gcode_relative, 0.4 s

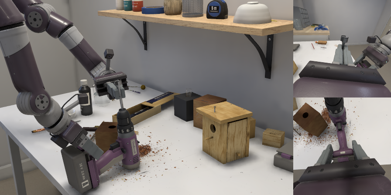R 555 -115 106, 42 47 -78, 75 -66 1, 62. L 624 -25 243, 48 -87 -3, -87 -48 -10, 6. Camera 886 -1005 559, -18 93 -31, 98 17 -4

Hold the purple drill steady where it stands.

T1 G91 G1 X0.0 Y-0.1 Z0.0 A0.0 B0.0 C0.0 S51.6
T2 G91 G1 X-0.3 Y-0.3 Z-7.4 A-0.3 B0.0 C-0.1 S0.0
